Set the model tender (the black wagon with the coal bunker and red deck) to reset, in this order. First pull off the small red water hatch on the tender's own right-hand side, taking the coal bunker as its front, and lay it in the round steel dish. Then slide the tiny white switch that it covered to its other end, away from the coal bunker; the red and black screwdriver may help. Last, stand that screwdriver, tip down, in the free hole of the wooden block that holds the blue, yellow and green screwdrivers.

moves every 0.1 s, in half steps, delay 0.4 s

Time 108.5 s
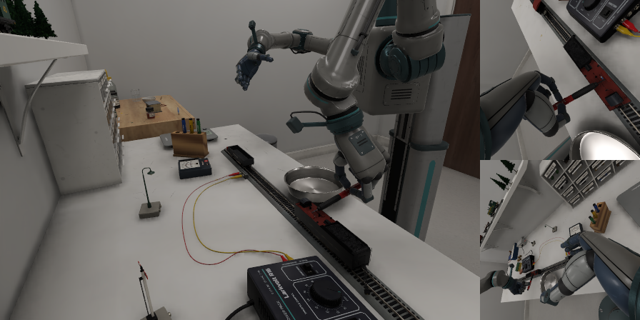C522 R510520487533520408416551481093t515490622i521603619m504605623r487605619l472601598e571499603 L552570376509590542452466581000t520464604i522444603m507468569r492472565l483469557e581451411

L524480508
L519456505e534478531
L509434507500498500500e528474554
L488432524496490499500e512478569
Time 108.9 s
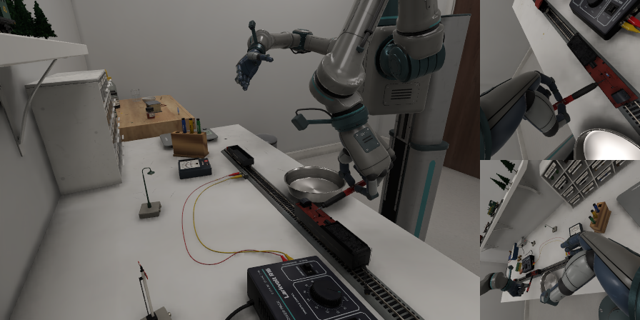C522 R510520487533520408416551481093t515490622i521603619m504605623r487605619l472601598e571499603 L555568377509590542452466581000t520464604i522444603m507468569r492472565l483469557e584449412

L467448546489480498500e495488568
L449476559487472496500e474500559
L439500567485468496500e454508553
L435510570486468498500e448514550
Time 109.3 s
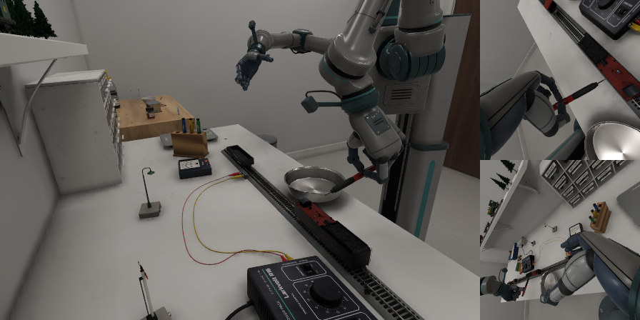C522 R510520487533520408416551481093t515490622i521603619m504605623r487605619l472601598e571499603 L558557379508591542451467581000t520464604i522444603m507468569r492472565l483469557e589444423

L435512572486466498500e449518547
L437510572484466499500e456520528
L435510572483466497500e461520509
L437512570486466498500e462520492
